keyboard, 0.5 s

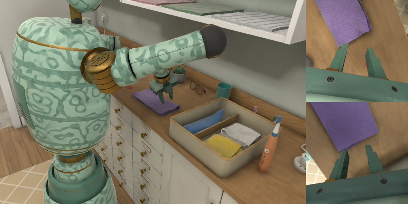R 78 515 944, 21 93 30, 85 -32 41, 34. L -95 523 1157, 45 88 -13, -88 47 9, 37. Base. Camera 600, 2 49 87, 100 -3 0

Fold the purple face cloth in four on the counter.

R> d2 r6 w1 e10 j5 L> a18 r21 w29 i6 e10 j6 z5
